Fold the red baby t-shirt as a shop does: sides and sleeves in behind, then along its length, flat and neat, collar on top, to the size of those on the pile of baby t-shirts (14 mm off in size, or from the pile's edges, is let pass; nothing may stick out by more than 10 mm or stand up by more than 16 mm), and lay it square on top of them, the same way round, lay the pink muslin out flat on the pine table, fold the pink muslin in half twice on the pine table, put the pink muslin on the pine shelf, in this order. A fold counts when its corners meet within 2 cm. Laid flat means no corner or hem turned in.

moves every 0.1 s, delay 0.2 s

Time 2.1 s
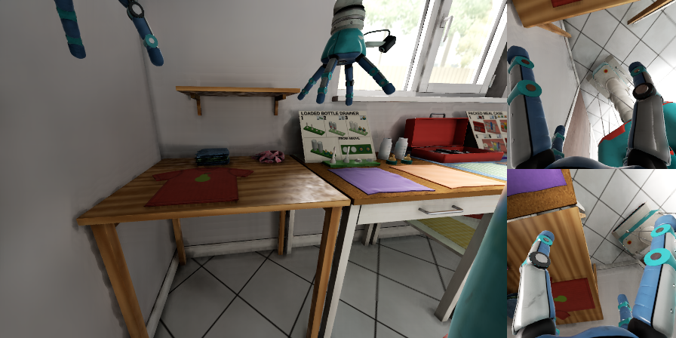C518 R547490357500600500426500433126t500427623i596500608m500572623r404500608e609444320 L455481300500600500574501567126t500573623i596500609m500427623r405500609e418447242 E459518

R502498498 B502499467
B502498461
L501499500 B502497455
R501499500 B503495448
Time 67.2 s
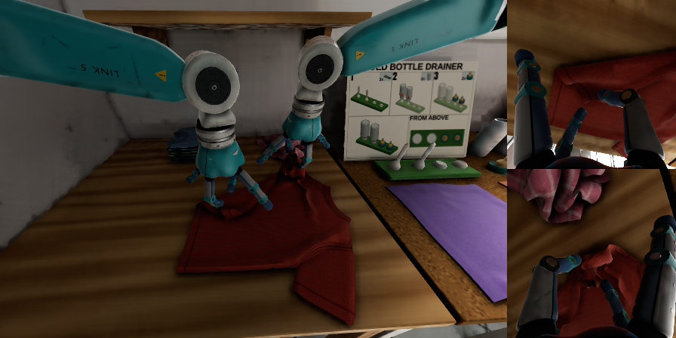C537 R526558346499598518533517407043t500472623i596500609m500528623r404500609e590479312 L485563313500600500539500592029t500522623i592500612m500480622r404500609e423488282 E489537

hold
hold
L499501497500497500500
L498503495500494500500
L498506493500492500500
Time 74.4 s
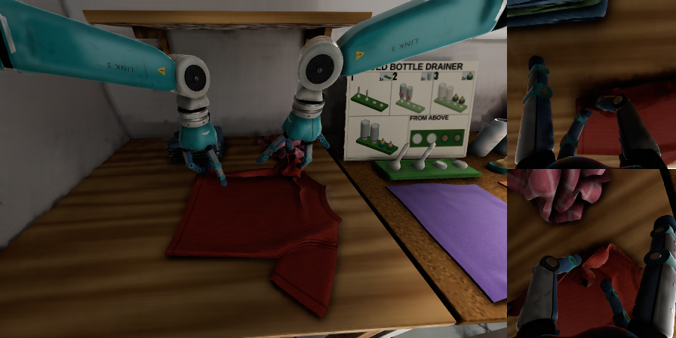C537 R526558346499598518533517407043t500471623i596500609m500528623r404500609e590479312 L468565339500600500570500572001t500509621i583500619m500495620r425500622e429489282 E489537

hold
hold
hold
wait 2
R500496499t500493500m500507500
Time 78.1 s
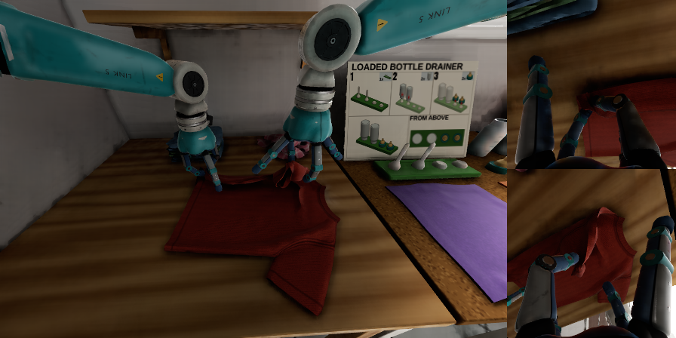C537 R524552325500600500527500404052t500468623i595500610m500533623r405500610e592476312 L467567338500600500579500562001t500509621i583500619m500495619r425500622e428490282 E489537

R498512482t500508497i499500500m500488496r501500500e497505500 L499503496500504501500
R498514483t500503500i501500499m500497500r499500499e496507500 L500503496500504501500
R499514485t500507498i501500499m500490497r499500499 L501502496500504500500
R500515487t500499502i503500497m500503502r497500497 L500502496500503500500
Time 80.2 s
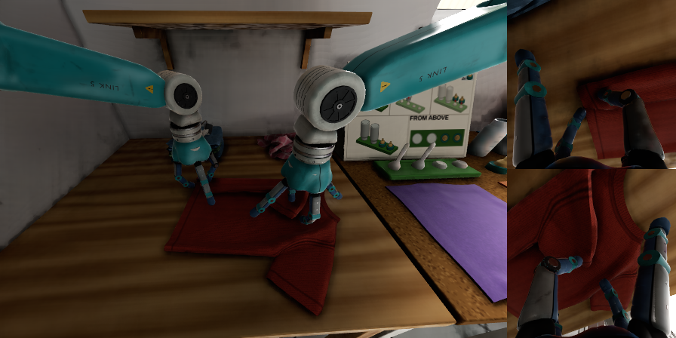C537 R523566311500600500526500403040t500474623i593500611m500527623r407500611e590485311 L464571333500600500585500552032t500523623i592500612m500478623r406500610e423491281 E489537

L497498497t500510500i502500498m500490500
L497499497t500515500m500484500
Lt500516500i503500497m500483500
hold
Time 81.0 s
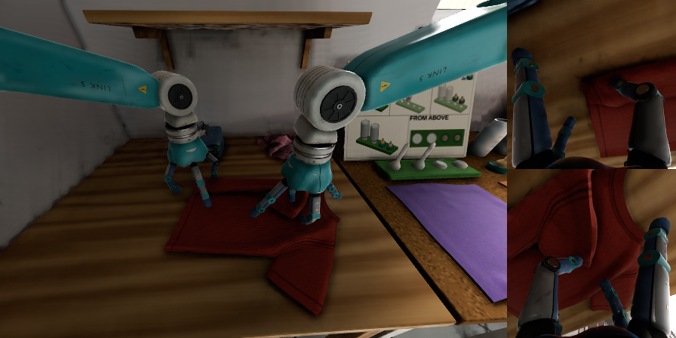C537 R523566311500600500526500403040t500474623i593500611m500527623r407500611e590485311 L463571332500600500585500552078t500546623i594500611m500454623r404500608e420491280 E489537

Li502500498
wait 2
R502494500 L500493499i502500498
R503490500t500499500m500501500 L500488498t500499500
R505486500 L499483498501501500500i502500498
R508485500t500496500m500504500 L499482498500502500500i505500496m500501500
R510485501 L498482497500503500500t500496500i504500496m500507500r501500501
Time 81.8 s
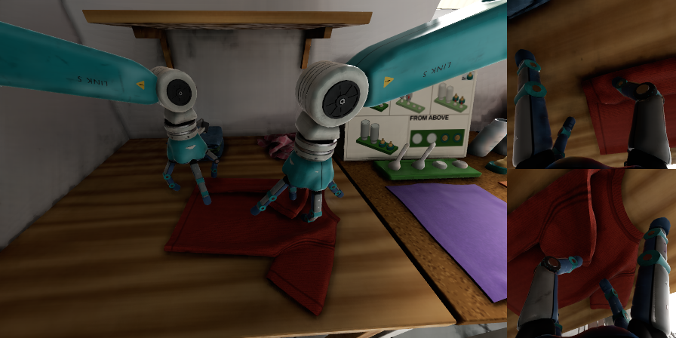C537 R523564311500600500526500403040t500473623i593500611m500527623r407500611e591484311 L463569332500600500586500552079t500546623i592500612m500454623r404500608e419489280 E489537

R512485502t500496500m500504500 L497483496500504500500t500497500i505500496m500503500r500500501
R513486503t500496500m500504500 L496484494500504500500t500496500i503500497m500505500r501500501
R515487505t500496500m500504500 L495485492500504500500t500498500m500501500r501500500
R517488506t500496500m500505500 L494487491500504500500t500496499i502500498m500506499
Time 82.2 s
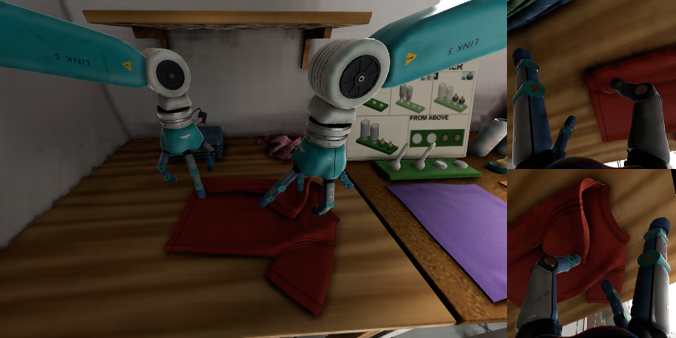C537 R527558312500600500526501403048t500469623i593500611m500530623r407500611e596480310 L462562331500600500588500548072t500543623i593500611m500458623r404500608e415485281 E489537

R519488507t500497500 L492488490500504500500t500499500m500501500r498500498
R519490508t500496500m500505500 L491490489500503500500i502500498r498500498
R519492508t500496500 L491492489500503500500t500500501r498500498
R515494506m500503500 L493495490500503500500t500499500
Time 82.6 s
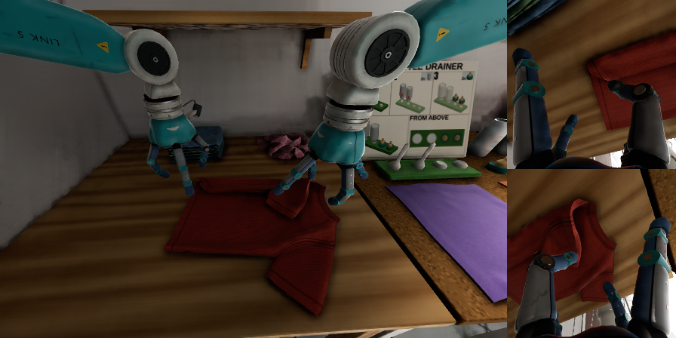C537 R534554315500600500526500403057t500465623i593500611m500535623r407500611e602476308 L459557328500600500590500543065t500540623i593500611m500461623r407500612e409481280 E489537

R511495504t500498500 L494496492i502500498r498500498
R506497502 Lr498500498
Rm500501500 Li502500498r498500498
R501498499 Li502500498
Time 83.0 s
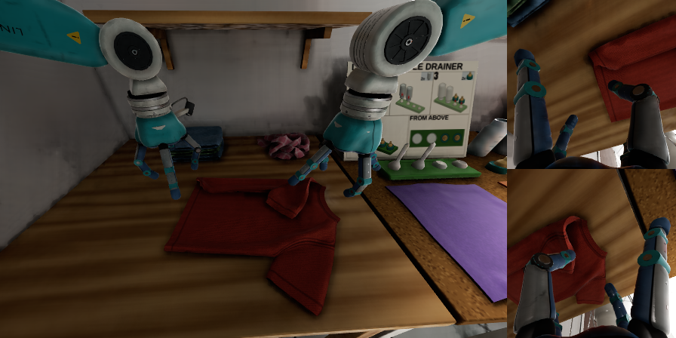C537 R541551318500600500526500403065t500461623i593500611m500539623r407500611e608473306 L456555324500600501592500539066t500539623i592500612m500460623r409500613e404480278 E489537

Li502500498
R500498499t500503500m500497500 Lt500497500i505500495m500503500r494500495
R497498502500501500500t500504500i503500498m500494499r497500498 L502499501500497500500t500496499i505500495m500505499r494500495
R493499505500502500500t500503500i503500497m500497500r497500497 L503499503500492500500t500497500i506500495m500503500r494500495
R489500508500504500500t500505500m500495500 L505500506500487500500t500495500m500504500
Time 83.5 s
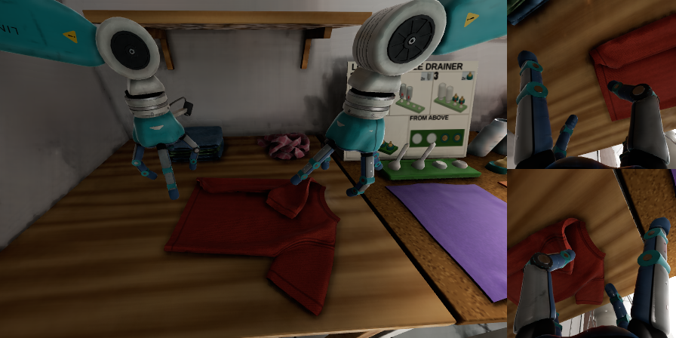C537 R541551318500600500526500403065t500461623i593500611m500539623r407500611e609473305 L456555324500600500592500540065t500539623i590500614m500461623r409500613e404480278 E489537

R487500510500505500500t500509500m500492500 L505500507500484500500t500492501m500508501
R486501511500505500500t500502500m500497500e485502507 L506501507500483500500t500499500m500502500
R486502510500505500500t500506499i497500502m500491498r503500502e484501507 L506502507500483500500t500495498i499500500m500509498r501500501
R486502509500505500500t500506500i501500500m500494500r499500500e485504506 L506502507500483500500t500493500i500500499m500506500r500500499
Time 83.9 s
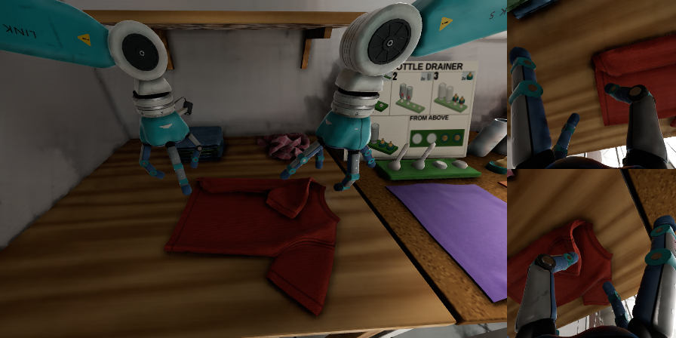C537 R537552321500600500521500402052t500468623i596500609m500533623r404500609e604474307 L458555326500600500584500555053t500532623i595500609m500466623r404500609e407481279 E489537

R487503509501505500500t500512500m500489500 L506502506500483500500t500489500i501500499m500511500
R487504509501505500500t500511501m500490501 L506503506500483500500t500490501m500510501r499500499
R486504509500505500500t500512500m500489500 L506503506501483500500t500489500m500511500
R486504509500504500500t500502499m500497499 L506504506501483500500t500494500m500507500
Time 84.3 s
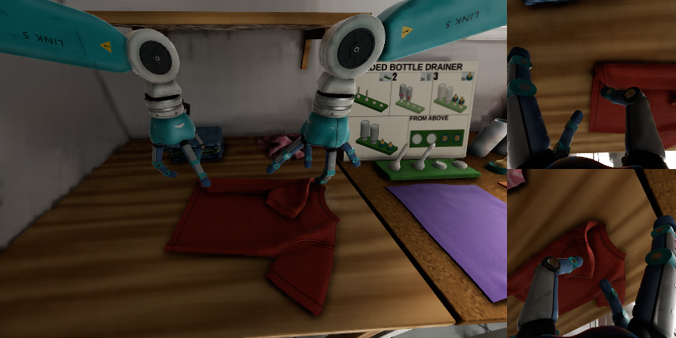C537 R531554326500600500514500401036t500476623i596500608m500525623r404500609e598476310 L460557330500600500567500574037t500525623i595500609m500474623r406500610e411483280 E489537

R486504508500504500500t500506497i496500503m500491496r504500503 L505504506500482500500t500496498i498500502m500506497r499500499
R487506508500504500500t500505500i499500500m500495500r501500500 L505504506500482500500t500497500i499500500m500503500r498500498
R487507507501504500500t500503501i501500500m500498501r499500500 L505505505500483500500t500496501m500504501
R487508507501504500500t500502501m500499502 L505506505500483500500t500497501i501500499m500502501r498500498
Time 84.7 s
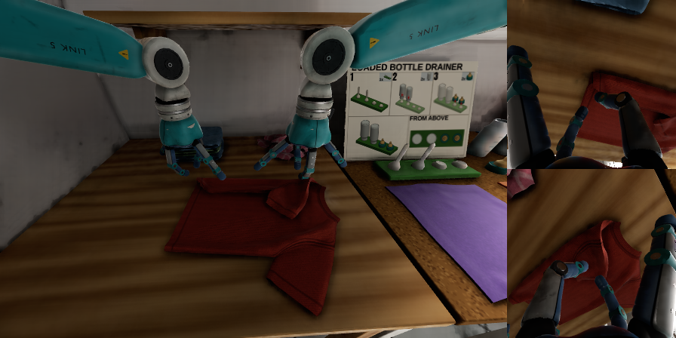C537 R525556330500600500507500400018t500485622i596500609m500515622r404500609e591479312 L462560333500600500546500589017t500515623i596500608m500484623r405500610e416485281 E489537

R487509507500504500500t500504501m500497501 L505507505500483500500t500495500m500504500
R488510506500504500500t500505500m500496500 L505507505501484500500t500495500m500505500
R489509505500503500500t500505500m500495500 L504506504501486500500t500495500m500505500
R492507503501502500500t500506500m500494500 L503504502500489500500t500495500m500505500
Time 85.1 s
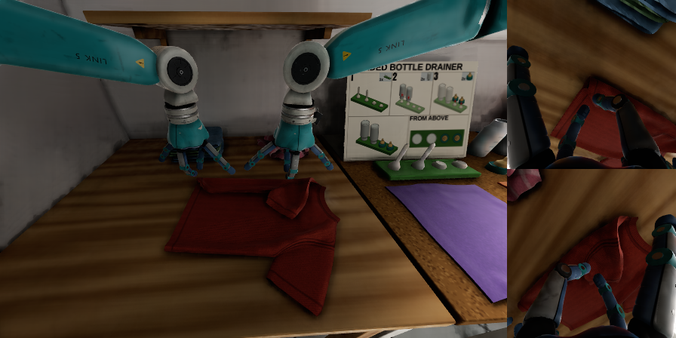C537 R520560333500600500501500400009t500490623i596500608m500512623r404500608e585482312 L465563335500600500522500598010t500511623i596500608m500487623r406500611e421487281 E489537

R494504502501502500500m500495500 L502503501500492500500t500495500m500506500
Rt500501499m500497499 L502501500500496500500t500497500m500506500
Rt500505497i498500501m500492496r501500501 Lt500497498i499500501m500505497
Rt500509495i495500504m500487493r504500504 Lt500493496i496500503m500510494r498500498
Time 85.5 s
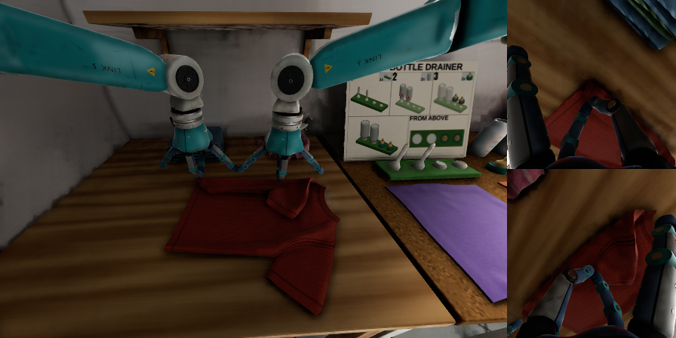C537 R516564335500600500497500400000t500496624i596500608m500507624r404500609e580485313 L466565337500600500504500600000t500505624i597500608m500493624r407500612e424489281 E489537

Rt500511494i495500504m500485491r505500504 Lt500490494i495500504m500514491r501500500
R500499500i495500504r505500504 Lt500489494i495500504m500515491r503500502
R500502500i495500504r505500504 L500501499i495500504r504500503
R500505499i495500504r505500504 L500504500i495500504r503500502
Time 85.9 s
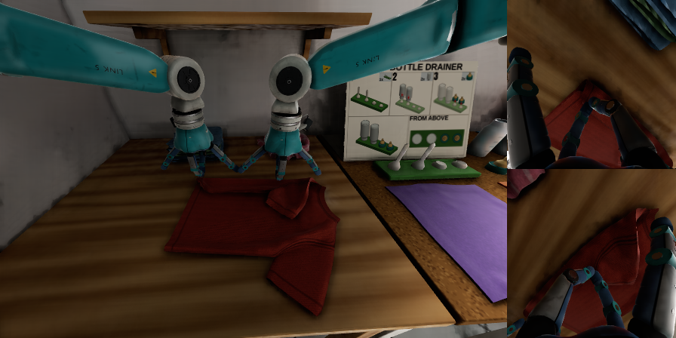C537 R515564335500600500497500400000t500497623i593500611m500506623r407500612e580485313 L466565337500600500504500600000t500503623i593500611m500494623r409500613e425489282 E489537

R500508499i494500504r506500504 L500507499i494500504
R500510499i494500504 L500509499i494500504r501500500
R500512499i494500503r503500502 L500510499i494500504r499500499
R501512499i494500503r504500502 L500510499t500490494i494500503
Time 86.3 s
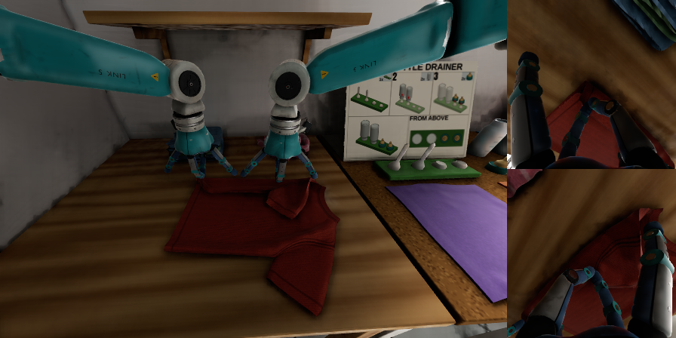C537 R515566335500600500497500400000t500497623i587500616m500506623r413500616e579486312 L466567337500600500504500600000t500503623i588500615m500494623r416500618e426490281 E489537

R501511499i494500503r504500502 L500509499i494500503
R500509499 L500508499i494500503
R499507499i496500502r504500502 L500506500i495500502
R500505499i497500502r504500502 L500504499
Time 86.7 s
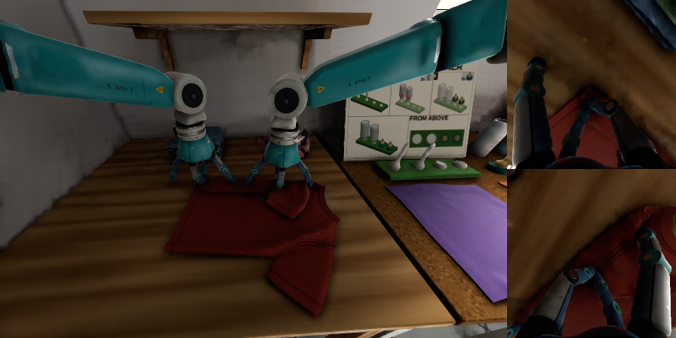C537 R516572335500600500497500400000t500497623i580500619m500506623r419500619e578490311 L466572337500600500504500600000t500503623i580500619m500494623r419500620e428493281 E489537

Li498500501
Rr503500501 L500502500
hold
hold
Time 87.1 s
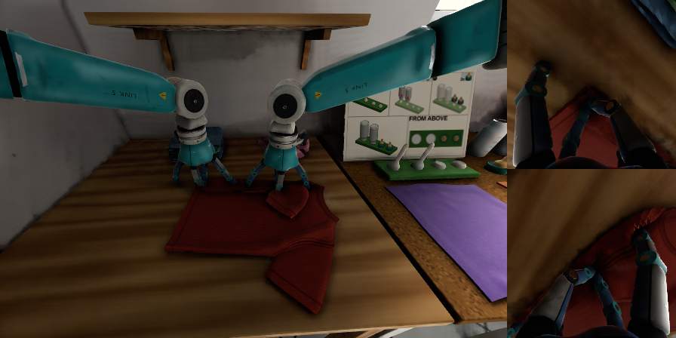C537 R515573336500600501497501400000t500497623i577500621m500505623r422500621e577491312 L466574337500600500504500600000t500503623i575500621m500495623r419500620e429494281 E489537

R500498499 L500497500
R501492499 L500491500
R501484500 L500485500
R501477499 L500480499500501500500
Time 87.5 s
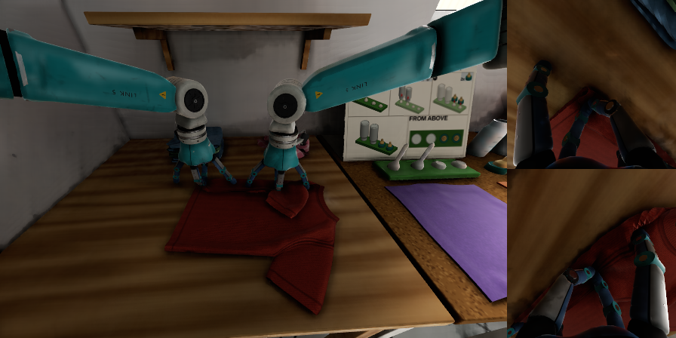C537 R515573335500600501497501400000t500497623i576500622m500505623r424500621e577490312 L466573337500600500504500600000t500503623i575500622m500495623r419500620e429494281 E489537

R502476497500499500500t500506496i505500497m500490494r495500498 L499479497500504500500t500494496i505500497m500511494
R505480495500498500500t500499499i514500492m500497498r488500494 L497482496500507500500t500500499i514500492m500503498r492500494
R508482493500497500500t500494500i514500491m500504500r485500491 L496483494500508500500t500507500i515500491m500496500r487500491
R512481490500497500500i511500493m500503500r488500492 L495483492500508500500t500505500i516500490m500497500
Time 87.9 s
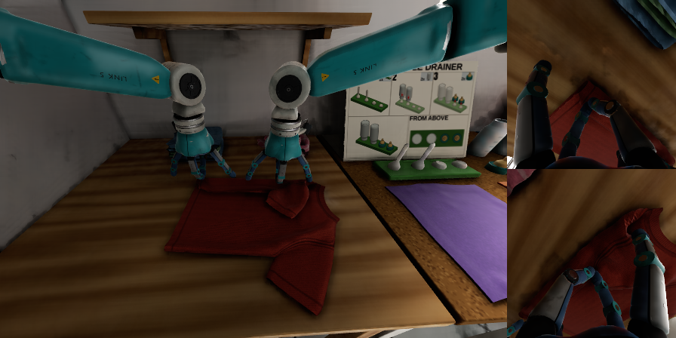C537 R516565335500600501497501400000t500497623i577500622m500505623r423500621e580486312 L466567337500600500506500600000t500503623i576500621m500494623r419500620e425490281 E489537

R515482487500497500500t500494500i510500492m500505500r491500493 L494484489500508500500t500506500m500495500
R517485484499497500500m500504500r493500494 L492486488500508500500i506500495r496500497
R519487483499498500500t500496500m500504500 L491488487500507500500t500504500m500496500r497500497
R519489484500498500500m500504500 L491490487500506500500m500497500r497500497
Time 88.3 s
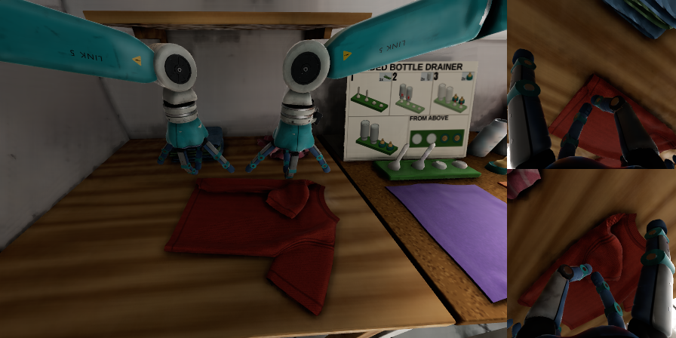C537 R521558331500600501502501400004t500491623i592500612m500508623r408500612e587481312 L464560334500600500518500598004t500509623i594500611m500491623r408500613e418485281 E489537

R516492486500498500500 L493492489500505500500r497500497
R512495489e511493497 L495494492500504500500r498500498
Lm500499500r496500496
R502498498
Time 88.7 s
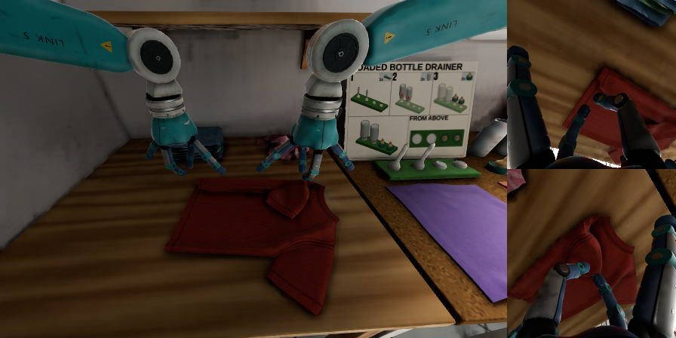C537 R528554325500600501505501400012t500487623i596500608m500513623r404500608e596478310 L460557329500600500527500596012t500513623i596500608m500488623r408500612e410483280 E489537

hold
L500498499
R500499498t500499500m500501500 L500498498500501500500t500502500m500499500
R498499490500499500500 L501500493500503500500
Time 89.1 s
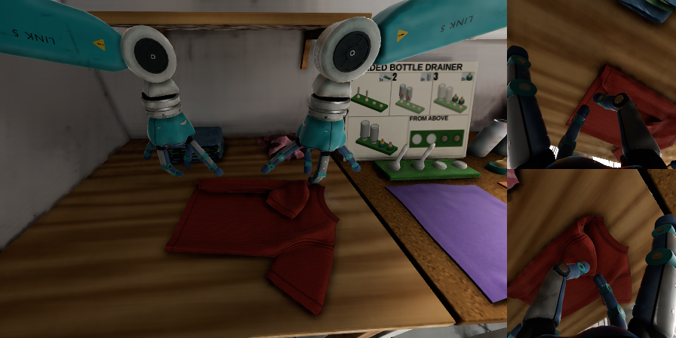C537 R530554324500600500505500400013t500487623i596500608m500513623r404500608e597476310 L459556328500600500529500596012t500513623i596500608m500487623r408500612e409482279 E489537

R497500480500498500500t500497500m500503500 L502501487500505500500t500503500m500497500
R495501469500497500500 L503503480500507500500
R494502461500497500500t500496500m500504500 L504504476500509500500t500503500m500496500
R493504458500497500500 L504506473500511500500
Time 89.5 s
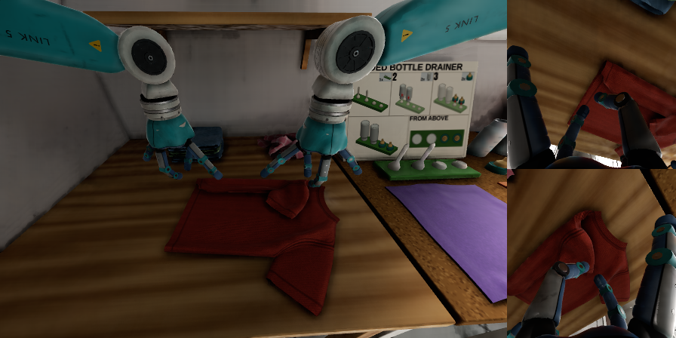C537 R529554320500600500506500400016t500486623i596500608m500515623r404500608e597477310 L460557325500600500533500594016t500515623i596500608m500486623r408500612e408482279 E489537

R493505459500496500500t500496500m500504500 L503506473500511500500t500504500m500496500
R493506459500496500500 L503507473500511500500
R493507459500496500500e487513502 L503507473500510500500m500497500
R493509460500497500500e485515502 L504508473500511500500
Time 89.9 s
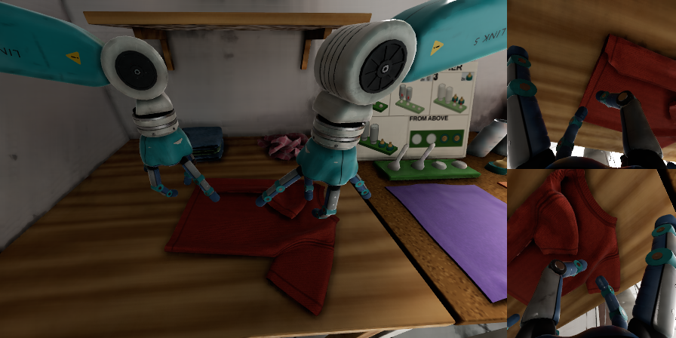C537 R527557303500600500512500401024t500481623i596500608m500518623r404500608e595481310 L462560315500600500547500589023t500518623i596500608m500482623r408500612e404483277 E489537

R493511462500497500500t500499500m500501500e484519500 L503509473500511500500t500501500
R494513464499496500500e484521498 L502509473500510500500
R495513467499496500500e484521497 L502508476500509500500
R496511474e487517497 L502507482500508500500
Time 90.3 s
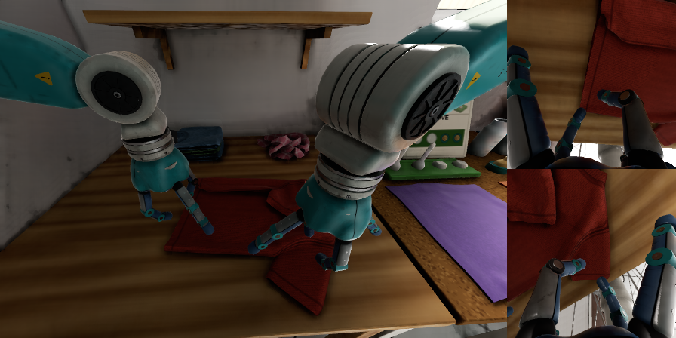C537 R524561286500600501517501401028t500480623i596500608m500520623r404500608e589487310 L463563303500600500560500580028t500521623i596500608m500479623r408500612e401485275 E489537

R497507482500499500500 L501505487500506500500
R498503491 L501501493
hold
hold
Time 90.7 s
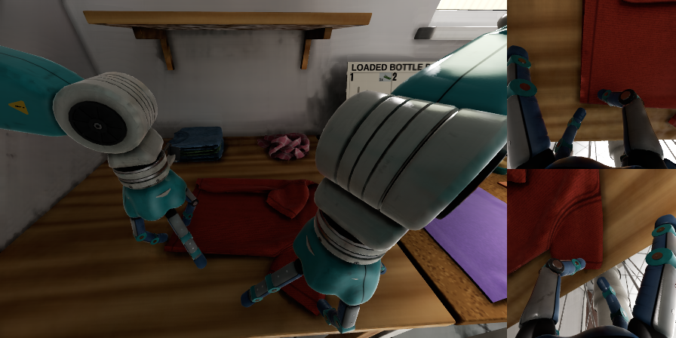C537 R522567275500600500520500402029t500479623i596500608m500521623r404500608e583495309 L464567295500600501569499572028t500521623i596500608m500479623r408500612e400487274 E489537

hold
hold
hold
R500498500
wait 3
R500502503 L500502499
